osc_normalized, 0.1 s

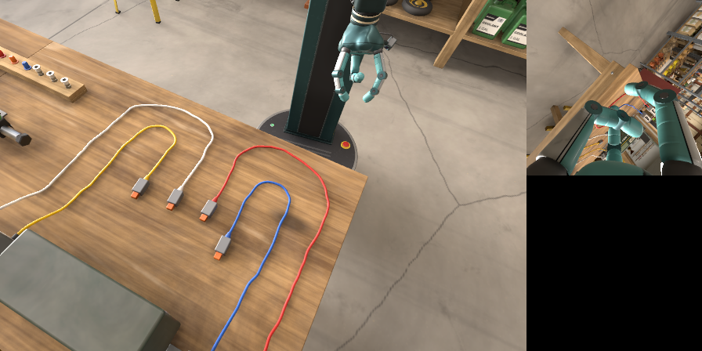R 390 83 961, 64 20 -74, 74 12 67, 39, tips 0 29 106, 24 14 152, -24 14 152. Base. Camera 978 10 1455, -52 -11 -84, -29 95 6

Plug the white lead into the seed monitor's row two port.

[0.032, 0.032, 0.001, -0.040, 0.014, 0.077, 0.47, 0.000, 0.000, 0.000, 0.000, 0.000, 0.000, 0.000, 0.000, 0.000, 0.000, 0.000, 0.000]
